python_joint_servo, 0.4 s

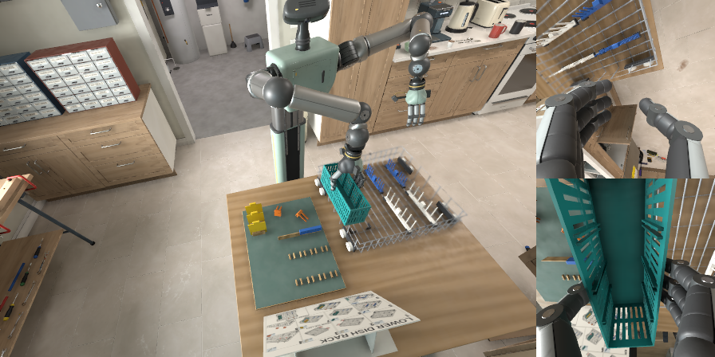R joints 114 15 -119 91 -73 15 86, 581 -112 224, 10 -12 -99, 23 97 -10, 80, tips 0 -51 145, 23 46 147, 0 46 147, -23 47 147. L joints 134 69 -120 128 -82 5 107, 471 343 301, 28 1 -96, -73 64 -21, 35, tips 0 27 145, 23 -26 146, 0 -26 146, -23 -26 147. Torso joints 836. Base. Camera 1041 -610 1014, -62 23 -75, 44 89 -10
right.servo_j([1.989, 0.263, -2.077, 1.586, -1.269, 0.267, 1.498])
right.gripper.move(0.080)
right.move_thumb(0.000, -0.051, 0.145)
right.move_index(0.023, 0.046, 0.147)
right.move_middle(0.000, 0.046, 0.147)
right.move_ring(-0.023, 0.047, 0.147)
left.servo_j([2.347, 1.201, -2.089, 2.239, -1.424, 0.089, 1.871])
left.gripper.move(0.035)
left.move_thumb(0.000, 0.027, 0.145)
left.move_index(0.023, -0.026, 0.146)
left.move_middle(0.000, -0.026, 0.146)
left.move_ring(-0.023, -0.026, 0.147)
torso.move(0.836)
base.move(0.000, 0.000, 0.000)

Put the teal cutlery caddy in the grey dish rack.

right.servo_j([1.924, 0.070, -2.113, 1.509, -1.200, 0.259, 1.605])
right.gripper.move(0.065)
right.move_thumb(0.000, -0.032, 0.144)
right.move_index(0.023, 0.036, 0.146)
right.move_middle(0.000, 0.036, 0.146)
right.move_ring(-0.023, 0.036, 0.147)
left.servo_j([2.345, 1.194, -2.088, 2.239, -1.423, 0.091, 1.876])
left.gripper.move(0.036)
left.move_thumb(0.000, 0.028, 0.145)
